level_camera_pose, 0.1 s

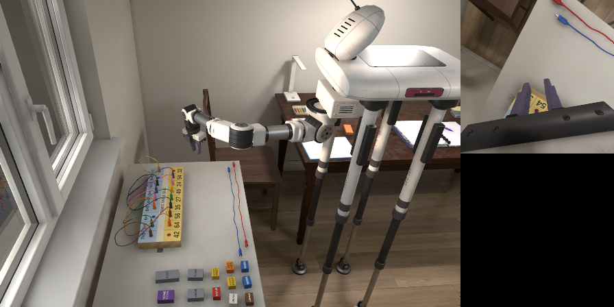R -144 992 1477, 8 99 11, 77 1 -64, 26. Base. Camera 1907, 1 56 83, 100 -2 0
R464748619508599511577501436026 B500500500

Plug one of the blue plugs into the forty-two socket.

R476750621516594532589501454026
